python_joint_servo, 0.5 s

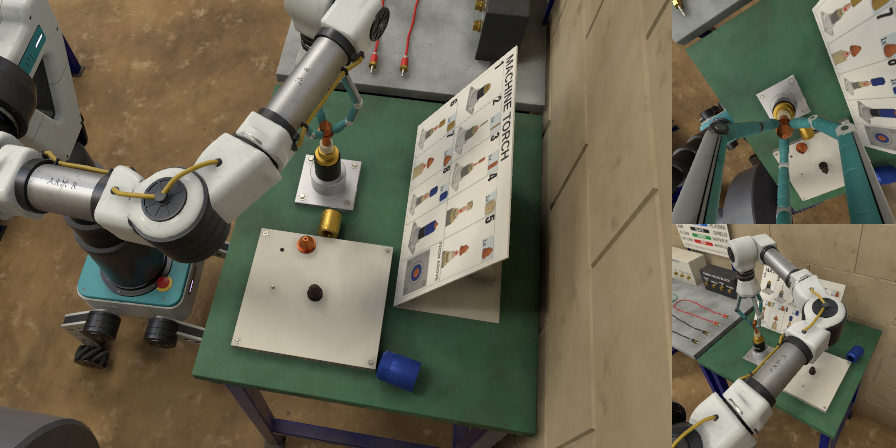R joints 102 17 -83 79 -84 101 -57, 544 36 1031, 0 -1 -100, 50 -87 0, 18, tips 0 -14 199, 14 8 199, -14 8 199. Torso joints 309. Camera 670 -634 1912, -8 47 -88, 99 13 -2
arm.servo_j([1.788, 0.304, -1.454, 1.385, -1.462, 1.761, -0.997])
arm.gripper.move(0.018)
arm.move_thumb(0.000, -0.014, 0.199)
arm.move_index(0.014, 0.008, 0.199)
arm.move_middle(-0.014, 0.008, 0.199)
torso.move(0.309)

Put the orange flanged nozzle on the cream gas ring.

arm.servo_j([1.770, 0.305, -1.460, 1.386, -1.467, 1.749, -0.998])
arm.gripper.move(0.003)
arm.move_thumb(0.000, -0.005, 0.196)
arm.move_index(0.000, 0.002, 0.194)
arm.move_middle(-0.001, 0.001, 0.194)
